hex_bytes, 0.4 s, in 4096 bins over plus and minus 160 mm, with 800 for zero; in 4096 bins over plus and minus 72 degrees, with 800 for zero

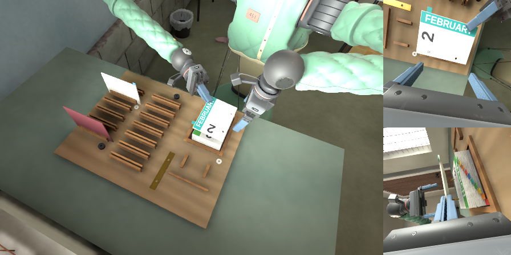R 74 593 484, 46 8 -89, -10 99 4, 3. L 175 551 399, -22 97 10, 40 0 91, 110. Base. Camera 1530, 2 85 53, 100 -2 0

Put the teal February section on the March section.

7F28587FD7FE7F2800FFF800800800800800800000800800800
